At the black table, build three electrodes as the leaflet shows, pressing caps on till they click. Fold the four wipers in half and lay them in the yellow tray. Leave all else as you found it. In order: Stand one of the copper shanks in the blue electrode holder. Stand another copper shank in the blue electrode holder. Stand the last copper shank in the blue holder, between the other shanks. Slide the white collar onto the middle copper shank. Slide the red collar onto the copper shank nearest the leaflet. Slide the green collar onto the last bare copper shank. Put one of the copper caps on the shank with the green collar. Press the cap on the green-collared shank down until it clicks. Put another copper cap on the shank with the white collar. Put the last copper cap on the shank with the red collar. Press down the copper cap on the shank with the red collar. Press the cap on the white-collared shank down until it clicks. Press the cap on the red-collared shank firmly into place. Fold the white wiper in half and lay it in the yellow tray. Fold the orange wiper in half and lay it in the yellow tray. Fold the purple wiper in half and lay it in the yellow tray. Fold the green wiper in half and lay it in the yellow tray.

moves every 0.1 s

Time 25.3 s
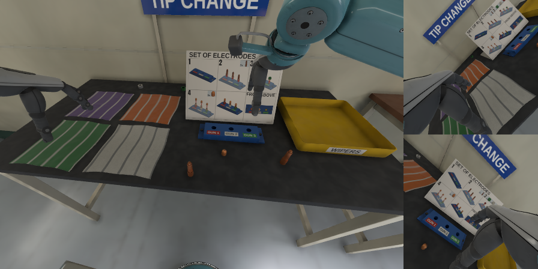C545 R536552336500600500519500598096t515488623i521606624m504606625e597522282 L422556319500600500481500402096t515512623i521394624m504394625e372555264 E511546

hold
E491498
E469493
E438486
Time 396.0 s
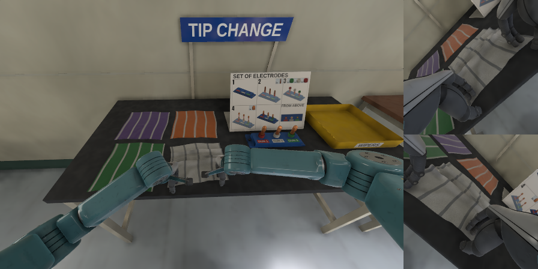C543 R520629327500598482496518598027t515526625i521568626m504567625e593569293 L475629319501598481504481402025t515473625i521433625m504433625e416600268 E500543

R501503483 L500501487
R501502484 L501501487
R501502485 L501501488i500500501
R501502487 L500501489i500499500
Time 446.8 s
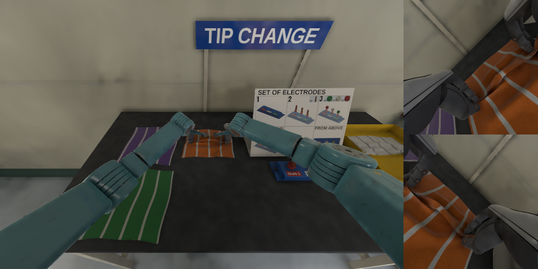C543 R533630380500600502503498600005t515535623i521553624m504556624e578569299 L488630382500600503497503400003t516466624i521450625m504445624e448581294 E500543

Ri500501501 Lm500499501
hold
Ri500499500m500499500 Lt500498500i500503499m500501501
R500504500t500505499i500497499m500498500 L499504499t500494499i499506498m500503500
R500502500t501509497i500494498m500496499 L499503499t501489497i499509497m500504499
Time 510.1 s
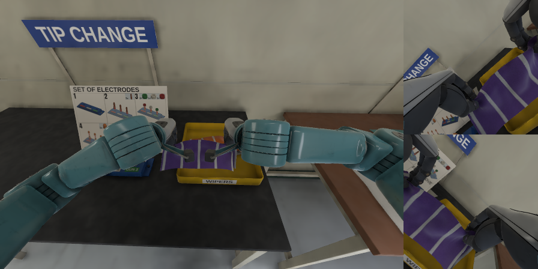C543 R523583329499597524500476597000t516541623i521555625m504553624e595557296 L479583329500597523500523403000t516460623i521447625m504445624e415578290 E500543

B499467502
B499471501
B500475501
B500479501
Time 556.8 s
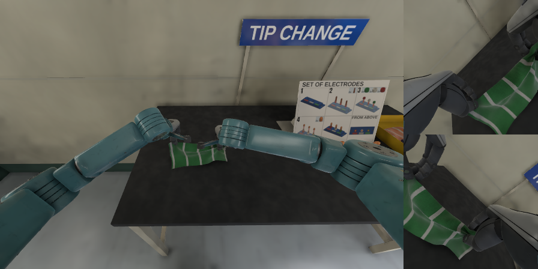C543 R519608351501599510503490599000t516540623i521553625m504554624e588565297 L476603353500599510496510401000t515459623i521445625m504445624e414580288 E500543

R501482495503500500500 L500482495503499500500
R502480492503500500500 L501480493503499500500
R502478489503499500500e507489501 L502478489503499500500
R502476487504498500500 L503476485504499500500e498492505
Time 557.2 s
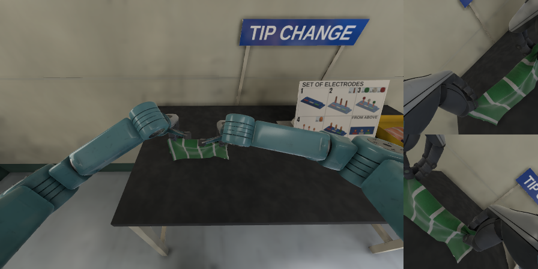C543 R520599348500599515502485599000t516540623i521553625m504554624e591561297 L477594350500599514498514401000t515459623i521445625m504445624e414578289 E500543

R503476483504499500500 L503476481504499500500
R503477481503499500500 L503477478503499500500
R503480480503499500500 L503480477503499500500
R503483481503499500500 L503482478503499500500
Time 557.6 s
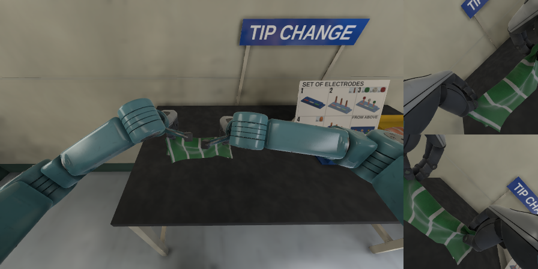C543 R522590340500598520501480598000t516540623i521553625m504554624e594558297 L478584341501598520499520402000t515459623i521445625m504445624e414575291 E500543

R503486482 L503486481502499501500
R503488485501500499500 L503488483502499501500
R502491488501500499500 L503492486
R501494491501500500500 L502494490
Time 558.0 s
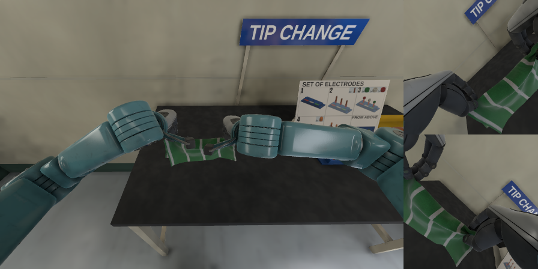C543 R523584334500597523500477597000t516540623i521553625m504554624e595556296 L479579334500597524500524403000t515459623i521445625m504445624e416574292 E500543

L501497495500500500500
R501500499
hold
R500500500
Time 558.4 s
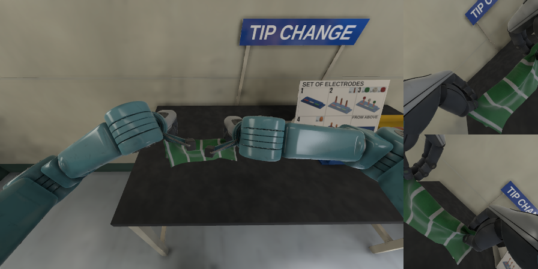C543 R523584332500597524500476597000t516540623i521553625m504554624e595556296 L479578332500597524500524403000t515459623i521445625m504445624e416574293 E500543

hold
hold
hold
hold
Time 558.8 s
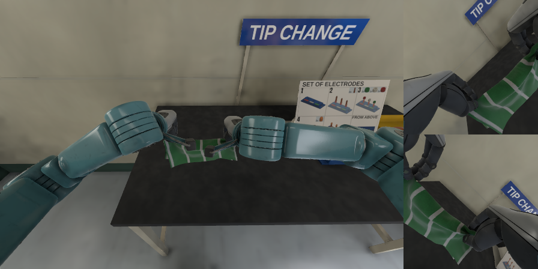C543 R523584332500597523500477597000t516540623i521553625m504554624e595556296 L479578332500597524500524403000t515459623i521445625m504445624e416574293 E500543

hold
hold
hold
hold
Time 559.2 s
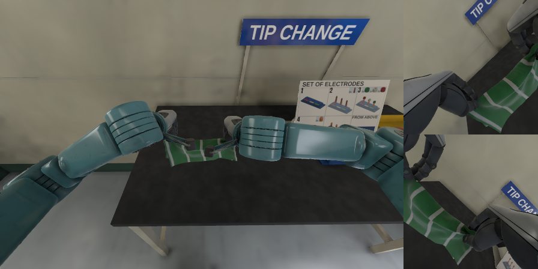C543 R523584332500597523500477597000t516540623i521553625m504554624e595556296 L479578332500597524500524403000t515459623i521445625m504445624e416574293 E500543

hold
hold
hold
hold
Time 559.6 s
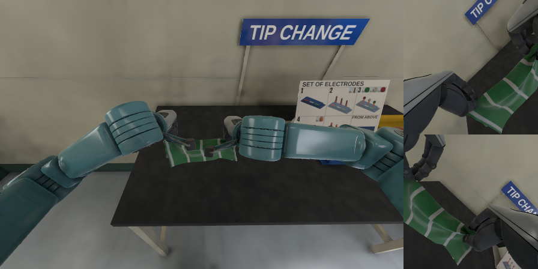C543 R523584332500597523500477597000t516540623i521553625m504554624e595556296 L479578332500597524500524403000t515459623i521445625m504445624e416574293 E500543

hold
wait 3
B500497500
B500493500
B500489500
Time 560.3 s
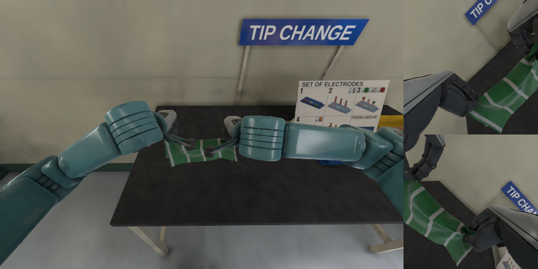C543 R523584332500597523500477597000t516540623i521553625m504554624e596556296 L479578332500597524500524403000t515459623i521445625m504445624e417574293 E500543

B501485500
B501480500
B501476499
B501472499
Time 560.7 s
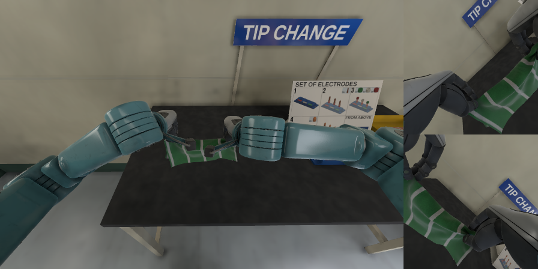C543 R523584332500597523500477597000t516540623i521553625m504554624e597556296 L479578332500597524500524403000t515459623i521445625m504445624e418574293 E500543

B501468500
B501465500
B501461499
B502457499
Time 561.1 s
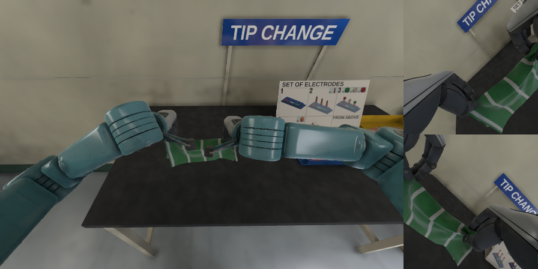C543 R523584332500597523500477597000t516540623i521553625m504554624e596556296 L479578332500597524500524403000t515459623i521445625m504445624e417574293 E500543

B502453500
B502450500
B502448499
B502445499
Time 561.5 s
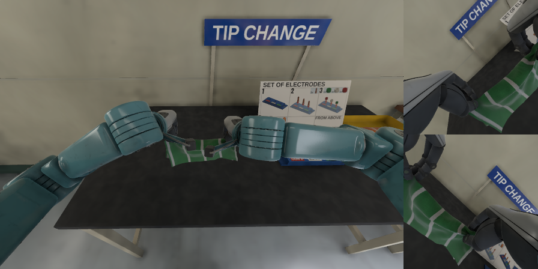C543 R523584332500597523500477597000t516540623i521553625m504554624e595556296 L479578332500597524500524403000t515459623i521445625m504445624e416574293 E500543

B502442499
B502439499
B502436499
B502434499
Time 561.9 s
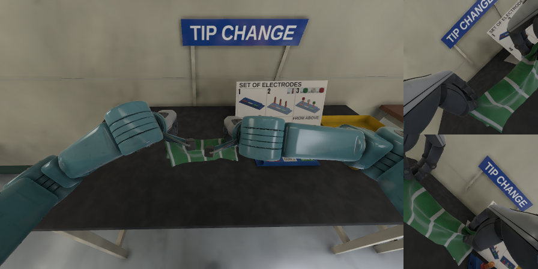C543 R523584332500597523500477597000t516540623i521553625m504554624e596556296 L479578332500597524500524403000t515459623i521445625m504445624e417574293 E500543

B502433499
B503432499
B503430499
B503428499
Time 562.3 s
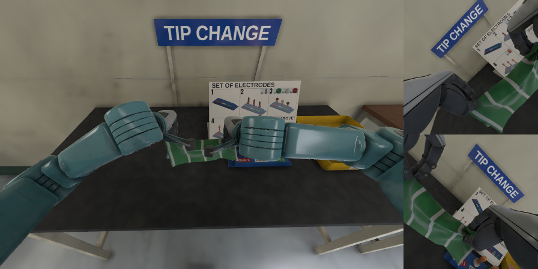C543 R523584332500597523500477597000t516540623i521553625m504554624e596556296 L479578332500597524500524403000t515459623i521445625m504445624e417574293 E500543

B502428499
B502427499
B503427499
B503427499
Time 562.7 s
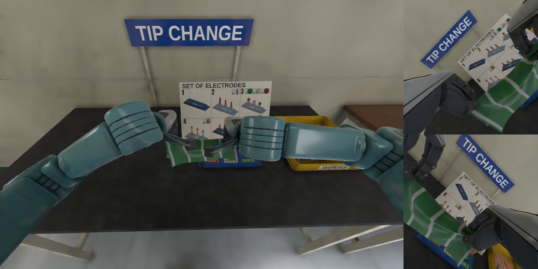C543 R523583333500597524500476597000t516540623i521553625m504554624e596556296 L479578332500597524500524403000t515459623i521445625m504445624e416574293 E500543

B502427499
B502427499
B503428499
B503429499
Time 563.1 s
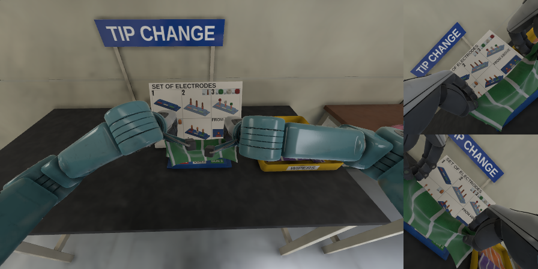C543 R523583333500597524500476597000t516540623i521553625m504554624e595556297 L479578332500597524500524403000t515459623i521445625m504445624e416574293 E500543

B503430499
B502431499
B502433499
B502435499
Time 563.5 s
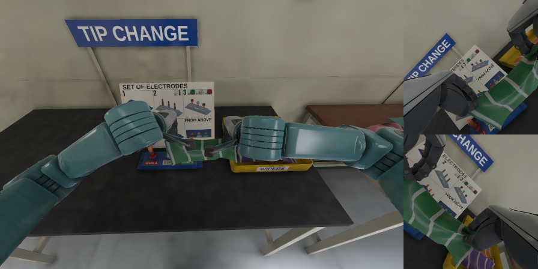C543 R523584333500597523500477597000t516540623i521553625m504554624e595556296 L479578332499597524500524403000t515459623i521445625m504445624e416574293 E500543

B503438499
B502440500
B502442500
B502444499
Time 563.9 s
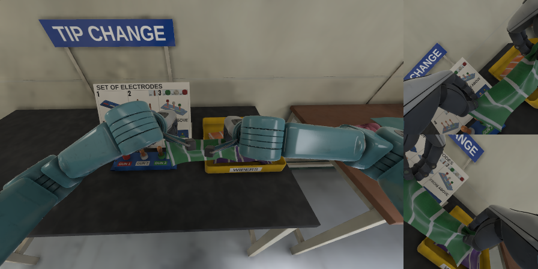C543 R523584332500597523500477597000t516540623i521553625m504554624e595556296 L479578332499597524500524403000t515459623i521445625m504445624e416574293 E500543

B502448499
B502451499
B502454499
B501458500
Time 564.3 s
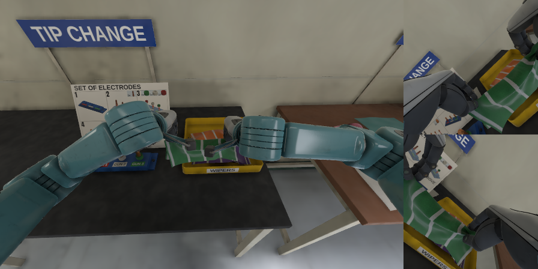C543 R523584332500597523500477597000t516540623i521553625m504554624e595556296 L479578332499597524500524403000t515459623i521445625m504445624e416574293 E500543

B501462500
B501465499
B501469499
B501473500
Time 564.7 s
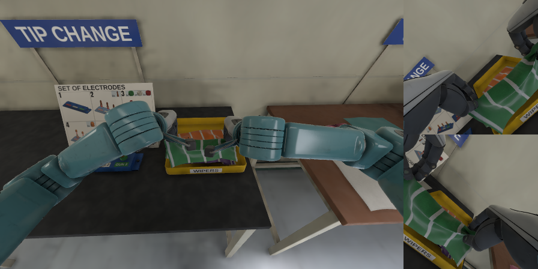C543 R523584332500597523500477597000t516540623i521553625m504554624e595556296 L479578332499597524500524403000t515459623i521445625m504445624e416574293 E500543

B501477500
B501481500
B501485500
B500490500
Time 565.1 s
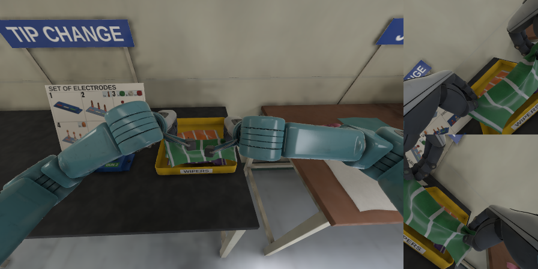C543 R523584332500597523500477597000t516540623i521553625m504554624e595556296 L479578332499597524500524403000t515459623i521445625m504445624e416574293 E500543

B500494500
hold
hold
hold
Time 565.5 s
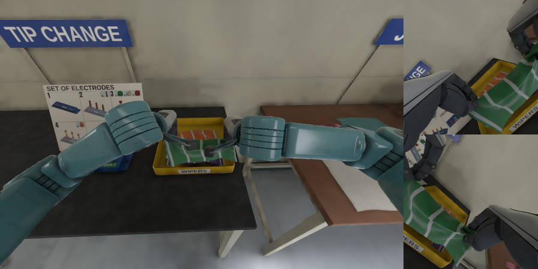C543 R523584332500597523500477597000t516540623i521553625m504554624e595556296 L479578332499597524500524403000t515459623i521445625m504445624e416574293 E500543

hold
hold
hold
hold
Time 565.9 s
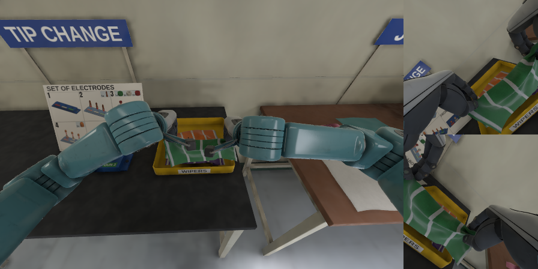C543 R523584332500597523500477597000t516540623i521553625m504554624e595556296 L479578332500597524500524403000t515459623i521445625m504445624e416574293 E500543

hold
hold
hold
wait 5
B502500501
